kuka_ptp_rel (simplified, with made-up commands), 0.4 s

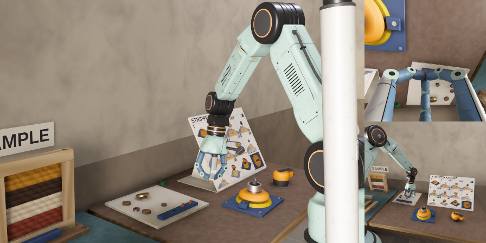R joints 25 23 110 14 44 -103, 410 -169 955, 1 12 -99, 39 91 11, 2, tips 0 -10 133, 8 5 133, -6 4 132. Torso joints 288. Base. Camera -204 850 1365, 57 -80 -18, -81 -59 3

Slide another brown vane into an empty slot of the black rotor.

PTP_REL {A1 9.40, A2 2.02, A3 -2.17, A4 2.92, A5 4.39, A6 28.45}
GRIP(0.0)
